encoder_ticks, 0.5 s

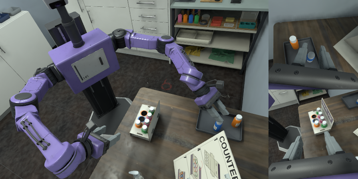R joints 114 24 60 46 30 -120 127, 590 -128 207, -31 70 -64, 91 41 0, 60. L joints 84 38 106 68 30 69 24, 782 291 122, 78 10 -62, 13 -99 0, 34. Torso joints 553. Base. Camera 943 -143 777, -61 28 -74, 57 81 -17
3346,2324,2727,2570,2389,682,3491,60,3007,2479,3250,2819,2386,2830,2318,34,553,0,0,2048

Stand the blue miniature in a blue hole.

3346,2325,2727,2570,2390,681,3492,60,2967,2477,3262,2822,2360,2807,2341,34,552,0,0,2048
